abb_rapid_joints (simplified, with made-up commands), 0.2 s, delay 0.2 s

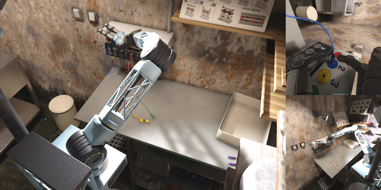R joints 22 53 58 92 28 29 -100, 793 426 351, 12 87 -48, -7 49 87, 20, tips 0 -23 158, 30 122 160, 0 21 160, -30 125 157. Torso joints 595. Base. Camera -249 -486 1239, 59 37 -72, 52 -85 -2
MoveAbsJ [21.7,52.6,58.3,91.8,28.2,29.0,-100.5], v10, fine, tool0;
g_MoveTo 20.4;
Set_thumb [0.0,-23.1,158.0];
Set_index [30.3,121.8,159.6];
Set_middle [0.0,20.6,159.9];
Set_ring [-30.3,124.5,157.1];
Set_torso [594.6];
Set_base [0.0,0.0,0.0];

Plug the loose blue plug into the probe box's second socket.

MoveAbsJ [24.7,52.7,62.3,97.6,30.1,19.4,-103.3], v150, fine, tool0;
g_MoveTo 20.5;
Set_thumb [0.0,-22.9,157.9];
Set_index [30.3,125.4,156.1];
Set_middle [0.0,21.2,160.2];
Set_ring [-30.3,124.9,157.3];
